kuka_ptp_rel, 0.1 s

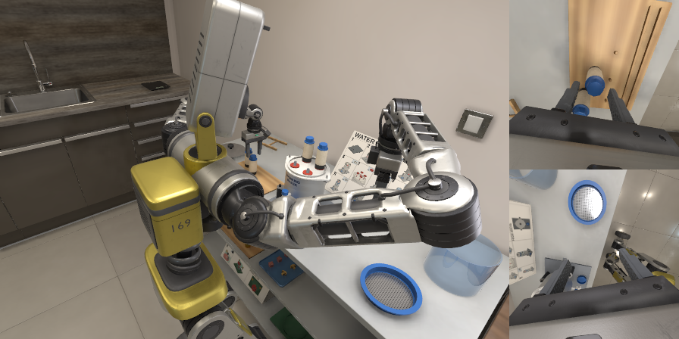R joints 137 53 -116 105 -61 96 107, 398 -255 353, 0 0 -100, -87 -50 0, 88. L joints 87 64 -97 78 -89 80 -80, 481 430 122, 0 0 -100, -100 7 0, 52. Torso joints 415. Base. Camera -202 -550 767, 49 70 -53, 83 -56 3

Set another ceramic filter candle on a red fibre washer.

L: PTP_REL {A1 -1.14, A2 -0.27, A3 -0.18, A4 -0.31, A5 -0.20, A6 -1.26, A7 0.00}
